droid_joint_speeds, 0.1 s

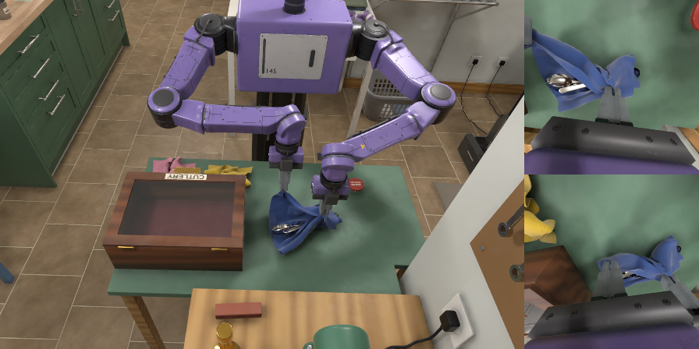R joints 72 27 93 114 -86 -110 123, 426 -17 102, 25 0 -97, 0 100 0, 2. L joints 79 33 88 95 -69 -100 93, 501 99 86, 0 0 -100, 0 100 0, 3. Torso joints 833. Base. Camera 1150 -117 931, -68 3 -73, 0 100 4

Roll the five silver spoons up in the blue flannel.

[0.00, 0.00, 0.00, 0.00, 0.00, 0.00, 0.00, 1.00, 0.05, 0.01, 0.00, 0.01, 0.05, -0.03, 0.01, 0.95, 0.000, 0.000, 0.000, 0.00]
